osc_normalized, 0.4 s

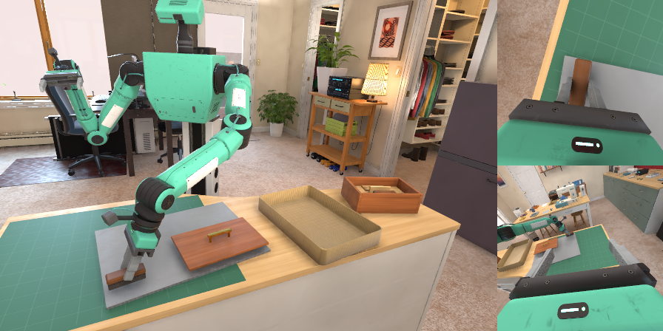R 413 -349 1153, 78 57 -27, 57 -82 -8, 110. L 844 181 779, 29 -28 -91, -71 -70 -1, 32. Base. Camera 1338 579 1293, -91 -19 -36, -22 97 5

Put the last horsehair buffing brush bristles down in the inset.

[-0.003, 0.005, 0.002, 0.000, 0.000, 0.000, -1.00, -0.375, 0.376, 0.170, -0.009, 0.000, 0.407, 0.62, 0.000, 0.000, 0.000]
